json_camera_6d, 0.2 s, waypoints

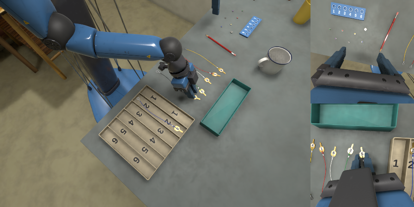R 145 -41 670, 46 54 71, -43 83 -35, 16. L 290 -432 737, 27 43 86, -62 76 -19, 94. Camera 625, -3 -41 -91
{"right": {"position": [0.145, -0.041, 0.670], "rotation": [0.781, 0.140, -0.609, -0.426, 0.832, -0.355], "gripper": 0.016}, "left": {"position": [0.290, -0.432, 0.737], "rotation": [0.738, 0.482, -0.473, -0.619, 0.762, -0.189], "gripper": 0.094}}

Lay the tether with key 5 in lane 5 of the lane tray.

{"right": {"position": [0.146, -0.038, 0.678], "rotation": [0.781, 0.148, -0.606, -0.434, 0.827, -0.358], "gripper": 0.016}, "left": {"position": [0.291, -0.432, 0.737], "rotation": [0.738, 0.482, -0.473, -0.619, 0.762, -0.189], "gripper": 0.094}}
